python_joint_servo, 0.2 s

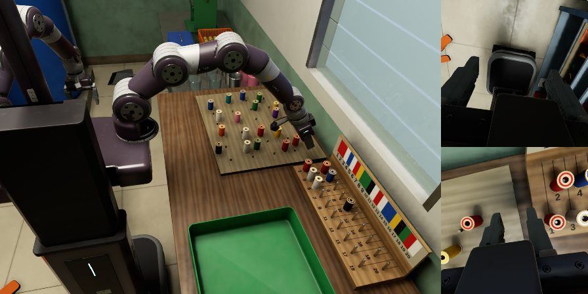R joints 92 47 21 67 1 16 -2, 39 -786 116, -2 -47 -88, -100 2 1, 34. L joints -17 55 9 81 0 36 17, 514 51 55, 0 0 -100, 0 -100 0, 94. Torso joints 772. Base. Camera -704 -254 862, 70 -19 -68, -22 -97 5
right.servo_j([1.608, 0.826, 0.361, 1.176, 0.009, 0.287, -0.031])
right.gripper.move(0.034)
left.servo_j([-0.293, 0.958, 0.152, 1.407, 0.000, 0.625, 0.293])
left.gripper.move(0.094)
torso.move(0.772)
base.move(0.000, 0.000, 0.000)

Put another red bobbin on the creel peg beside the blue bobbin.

right.servo_j([1.532, 0.857, 0.369, 1.156, 0.013, 0.246, -0.018])
left.servo_j([-0.293, 0.958, 0.151, 1.407, 0.001, 0.625, 0.292])
